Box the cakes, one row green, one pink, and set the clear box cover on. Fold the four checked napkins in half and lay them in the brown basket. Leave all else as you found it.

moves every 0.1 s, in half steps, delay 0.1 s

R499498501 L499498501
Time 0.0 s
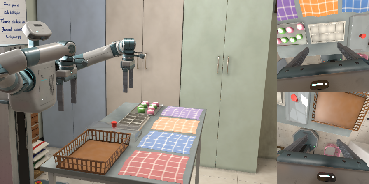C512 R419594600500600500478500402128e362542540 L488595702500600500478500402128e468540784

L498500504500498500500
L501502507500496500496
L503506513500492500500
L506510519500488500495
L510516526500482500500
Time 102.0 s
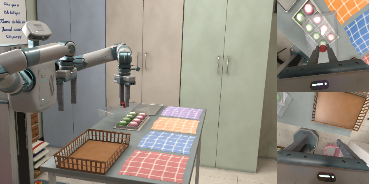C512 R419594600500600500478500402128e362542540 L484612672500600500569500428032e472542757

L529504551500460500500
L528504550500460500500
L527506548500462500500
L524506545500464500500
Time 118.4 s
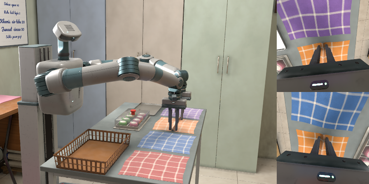C512 R551641659501600502404500529022e488549605 L566641708499600498596500471021e516562777

R497504497500500500496 L499502499500500500496
hold
R496504498500500500497
hold
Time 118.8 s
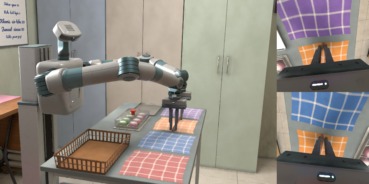C512 R551641658501600502404500529016e488549605 L566641708499600498596500471015e516562777

R499504499500500500496 L497502500500500500496
hold
R499504499 L497502500500500500497
hold
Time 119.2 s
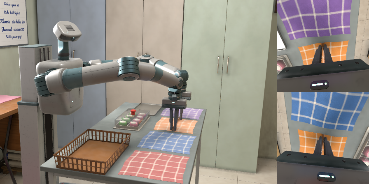C512 R551641658500600501404500529009e488549605 L566641708500600498596500471011e516562777

R499504499500500500497 L499502499500500500497
hold
R499504499501500499497
hold
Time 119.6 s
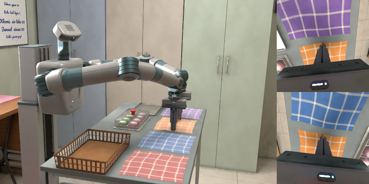C512 R551641658500600501404500529002e488549605 L566641708500600498596500471002e516562777

hold
R499504499500500500505
hold
hold
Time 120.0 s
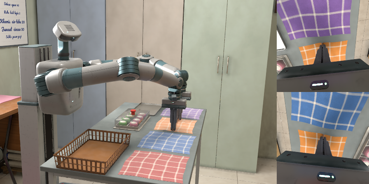C512 R551641658501600502404500529002e488549605 L566641708500600498596500471002e516562777

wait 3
R499500499 L497500500
R499496499 L497496500
R499490499 L499488499
R499480499 L499480499
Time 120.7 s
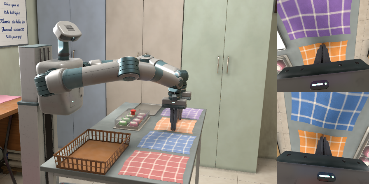C512 R551641658500600502404500529002e488549605 L566641708499600498596500471002e516562777

R497470500 L496470498
R496462498e497482505 L496462498
R496458498e497480505 L496456498
R496454498e496480504 L499452499
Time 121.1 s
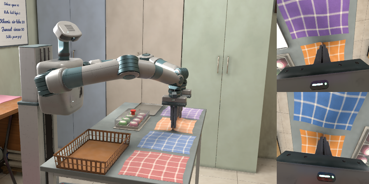C512 R551637658501600502404500529002e488547605 L566637708499600498596500471002e516560777

R497450500e496482504 L499448499
R499444499e494478505 L499444499
R499442499 L497442500
R499440499 L497442500
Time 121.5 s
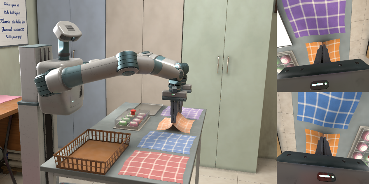C512 R551629658501600502404500529002e486542605 L566629708499600498596500471002e515556777

R497440500 L497440500e496468490
R497442500 L497440497
R496442498 L496442498
R496444498 L496444498
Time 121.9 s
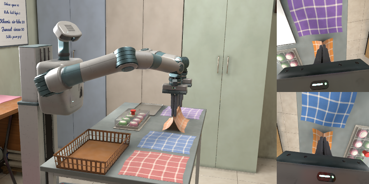C512 R551620659501600502404500529002e485538605 L566620708499600498596500471002e514551777

R496446498 L497446500
R499448499 L497448500
R497450500 L497450500
R494452500 L494450500
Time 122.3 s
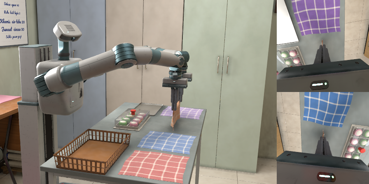C512 R551612658501600502404500529002e483534606 L566612708499600498596500471002e513547776

R490452501 L492448499
R487448501 L489448499
R484446500 L486448502
R484448500 L483448502
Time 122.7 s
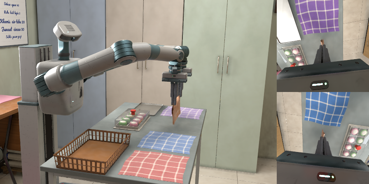C512 R550604659501600502404500529002e482530606 L565604708499600498596500471002e513544776

R484450500 L483448502
R483452502e490476506 L483452502
R483456502 L483456502
R484462500 L486462502
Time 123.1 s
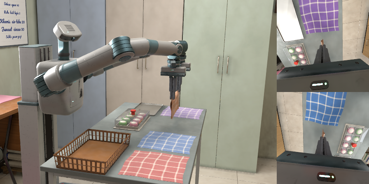C512 R548597659501600502404500529002e480526606 L563597708500600498596500471002e511540776

R487470501 L487470501
R490480501 L490478501
R494488500
hold
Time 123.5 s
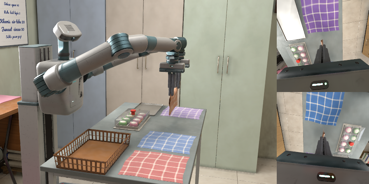C512 R547592660501600502404500529002e478523606 L561592709499600498596500471002e510538777

hold
hold
hold
hold
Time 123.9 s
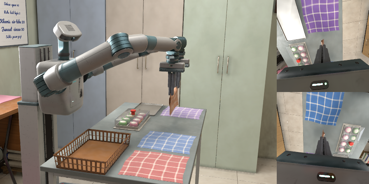C512 R547592660501600502404500529002e478523606 L561592709499600498596500471002e510537777

L497498497
L496498496
L495498494
hold
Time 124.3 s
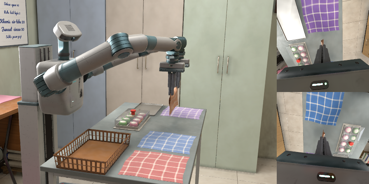C512 R547592660501600502404500529002e478523606 L561592709499600498596500471002e510537777

hold
hold
hold
hold
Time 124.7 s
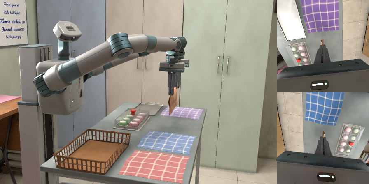C512 R546592660501600502404500529002e478523606 L561592708499600498596500471002e510537777

hold
hold
hold
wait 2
B500498492
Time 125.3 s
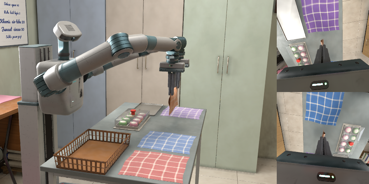C512 R547592660501600502404500529002e478523606 L561592708499600498596500471002e510537777

B501496478
B501493462
B501490448
B502487438
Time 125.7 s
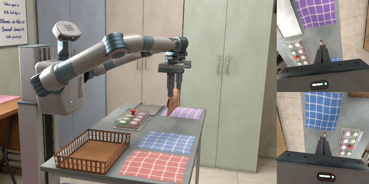C512 R543592645501600501407500537002e473523599 L562592692499600498593500463002e515537767

B502486432
B502486430
B501487433
B501489442
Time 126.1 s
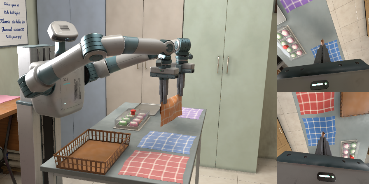C512 R530592608501600502416500555002e452523578 L557592650499600498584500446002e526537735

B501491454
B501494469
B500497485
hold
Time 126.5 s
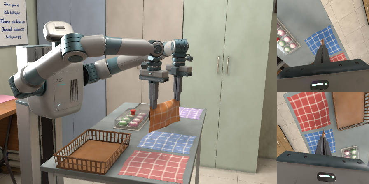C512 R518592587501600502423500564002e435523565 L550592626499600499577500436002e530537711

hold
hold
hold
hold
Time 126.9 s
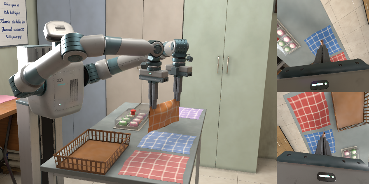C512 R518592588501600501423500564002e434523565 L550592627499600498577500436002e530537710

hold
hold
hold
hold
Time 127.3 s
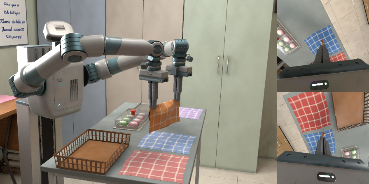C512 R518592588501600501423500564002e434523565 L550592627499600498577500436002e530537710

hold
hold
R495498497 L493498498
R492498494 L490498495500498500500
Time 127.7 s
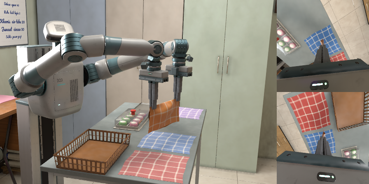C512 R518592588501600501423500564002e434523565 L550592627499600498577500436002e530537710

R486498491500498500500 L483498493
R481500485500496500500 L477498489500496500500
R474500480500494500500 L468498485500494500500
R469500474500492500500 L461500481500494500500
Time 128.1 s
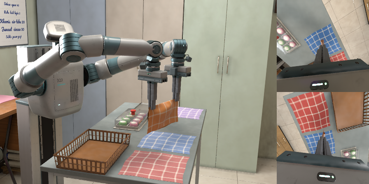C512 R516592586501600501423500563002e433523564 L548592626499600498578500437002e530537709

R464500468500492500500 L453500477500492500500
R458500462500492500500 L446500473500492500500
R456500459500490500500 L441500470500490500500
R450500456500490500500 L435500466500490500500
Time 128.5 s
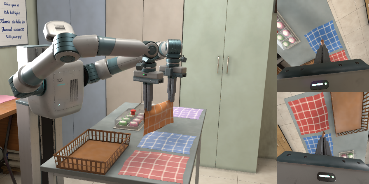C512 R511592581501600501420500560002e428522559 L541592622499600498580500440002e529536707

R448502453501488501500 L431500465500488500500
R443502451501488501500 L427502463500488500500
R444502448501488501500e452504457 L423502461500488500500
R441502445500486500500 L422502460500486500500
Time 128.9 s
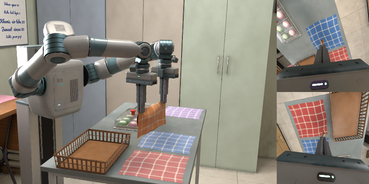C512 R503593574501600502416500554002e421523551 L531593616499600498584500446002e528535703

R441502445500486500500 L419502460500486500500e483484454
R438502445500486500500 L418502458499486501500e482484452
R438502445500486500500 L418502458499486501500
R438502445499486501500 L418502458499486501500
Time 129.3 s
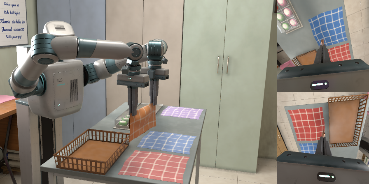C512 R494593565501600502412500548002e411523544 L518594610499600498588500452002e525532696

R439502447499486501500 L419502457500486500500
R441502448499486501500 L420502458500486500500
R442502450500488500500 L422502460500488500500
R443502451500488500500e447512470 L422502460499488501500
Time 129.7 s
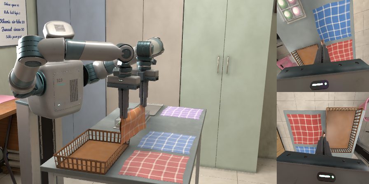C512 R485594556501600502409500541002e402524538 L506594603500600498591500459002e522530689

R446500451500488500500e449510473 L426502462499488501500
R449500454500488503500 L430502463499488501500
R453500459500488503500 L435500466500488500500
R457502463499490501500 L439500471500490500500
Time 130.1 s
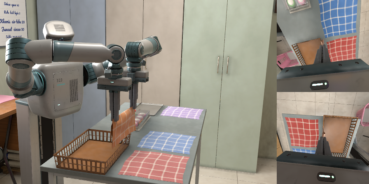C512 R476594548501600502406500535002e393526533 L494595596499600498594500465002e518528681

R461502468500490500500 L446500473500490500500
R464500471500492500500 L450500477500492500500
R470498476500494500500 L459500481499492501500
R476500482500494500500 L465500485
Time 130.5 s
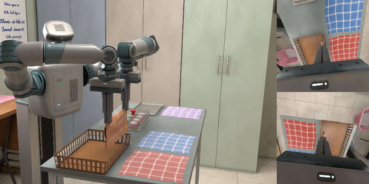C512 R470595542501600502405500530002e386528530 L485595591500600498595500470002e514526674

R482498486 L477500489499496501500
R488498492 L483500493
L489498496500498500500
L494498500
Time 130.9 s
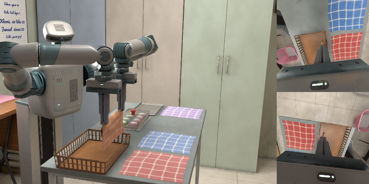C512 R467595540501600502404500528002e383529528 L482595589499600498596500472002e512526671

hold
hold
hold
hold
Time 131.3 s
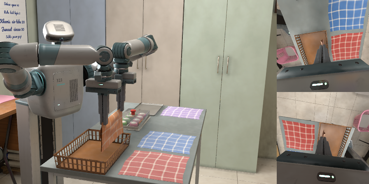C512 R467595540501600502404500528002e382529528 L481595589499600498596500473002e511526670

L501498504
R501498504 L502500506
hold
hold
